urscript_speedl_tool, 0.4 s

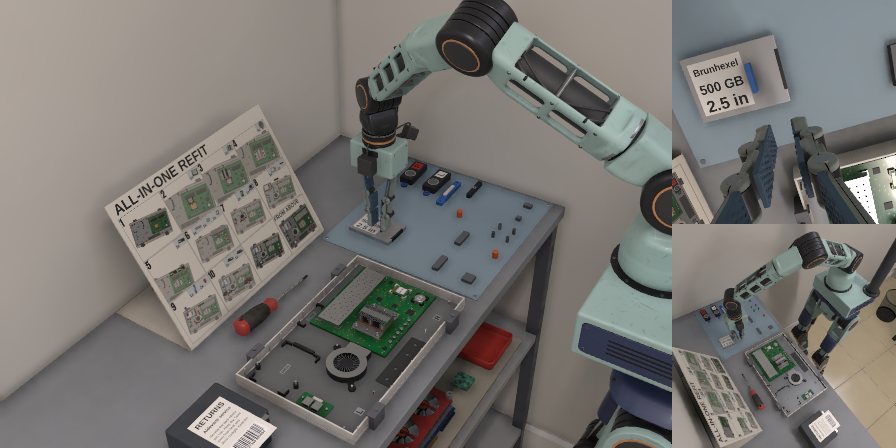R 55 999 1354, 0 100 0, 81 0 -59, 18. Base. Camera 1077, -2 60 80, 100 3 0

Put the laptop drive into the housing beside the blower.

speedl(in_tool([0.110, -0.047, 0.025, 0.00, 0.00, 0.00]), a=5)
rq_move(222)
set_base([0.000, 0.000, 0.000])
